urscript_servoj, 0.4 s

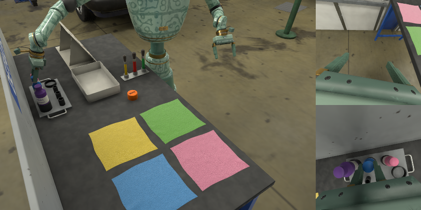R joints 28 72 -37 50 85 -66 68, 355 -766 167, 13 -35 -93, -95 -32 -1, 28. L joints -17 38 -4 127 37 -73 48, 381 328 158, 64 0 -77, 0 -100 0, 110. Torso joints 480. Base. Camera 1547 -421 885, -73 20 -65, 26 96 0
servoj([0.4944, 1.2589, -0.6525, 0.8748, 1.4758, -1.1506, 1.1835]) # right
rq_move(189) # right
servoj([-0.3027, 0.6645, -0.0647, 2.2129, 0.6507, -1.2815, 0.8398]) # left
rq_move(0) # left
set_torso([0.480])
set_base([0.000, 0.000, 0.0000])

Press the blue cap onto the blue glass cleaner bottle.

servoj([0.4995, 1.2453, -0.6528, 0.8564, 1.4678, -1.1429, 1.1732]) # right
rq_move(212) # right
